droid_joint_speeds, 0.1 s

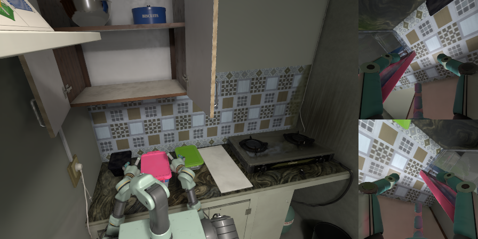R joints 34 -1 -10 122 30 -88 -60, 638 -118 1114, 97 20 -16, -20 98 2, 89, tips 0 -53 147, 46 24 147, -46 27 146. L joints 36 8 -19 122 29 -87 -48, 638 111 1114, 97 -21 -16, 21 98 -1, 89, tips 0 53 147, 46 -24 146, -46 -26 147. Torso joints 378. Base. Camera -348 -10 1864, 89 -15 -43, -19 -98 -4

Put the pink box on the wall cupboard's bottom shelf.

[-0.01, 0.03, -0.01, 0.01, 0.02, 0.05, -0.02, 0.36, 0.000, 0.000, 0.000, -0.004, 0.012, -0.003, 0.000, 0.000, 0.000, 0.01, 0.00, 0.00, 0.01, 0.00, -0.01, 0.01, 0.35, 0.000, 0.000, 0.000, 0.000, 0.000, 0.000, 0.000, 0.000, 0.000, -0.002, 0.000, 0.000, 0.00]
